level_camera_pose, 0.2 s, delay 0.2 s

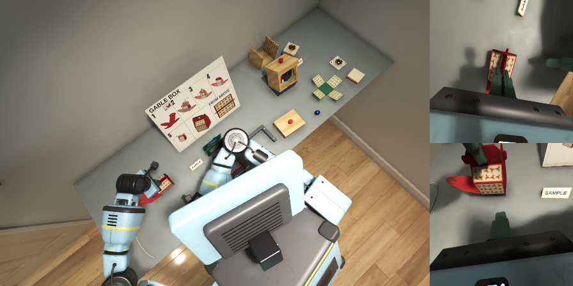R -191 932 28, -60 69 41, 57 1 82, 0. L -306 890 90, 12 99 11, 67 0 -74, 3. Base. Camera 1807, -5 95 29, 100 6 0
R452733257440569541557501582000 L423722272512599511567500426003 B500500500

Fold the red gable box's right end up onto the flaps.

R454733257431562537548501588000 L421720276505599514595500468000
